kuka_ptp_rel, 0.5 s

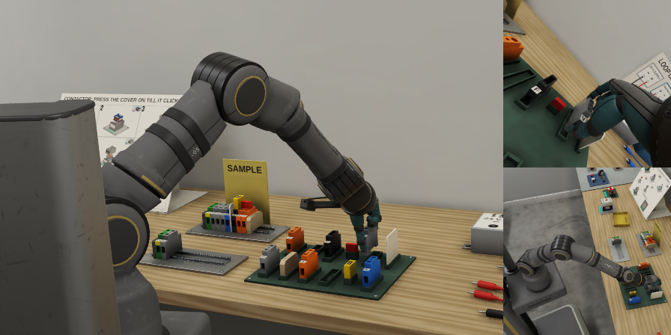R joints 46 46 14 89 -69 -11 48, 583 -289 57, 27 -7 -96, 93 -25 28, 36, tips 13 6 105, 13 73 106, 5 36 60. Torso joints 500. Base. Camera -842 -444 555, 94 25 -24, 24 -97 -7

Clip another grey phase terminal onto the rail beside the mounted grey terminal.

PTP_REL {A1 -24.15, A2 -13.03, A3 -17.01, A4 12.98, A5 24.99, A6 -0.28, A7 -8.70}
GRIP(20.9)
SET_thumb({thumb_x 0.2, thumb_y 1.5, thumb_z 0.0})
SET_index({index_x 0.3, index_y -1.4, index_z -0.7})
SET_middle({middle_x 0.0, middle_y 0.1, middle_z -4.1})
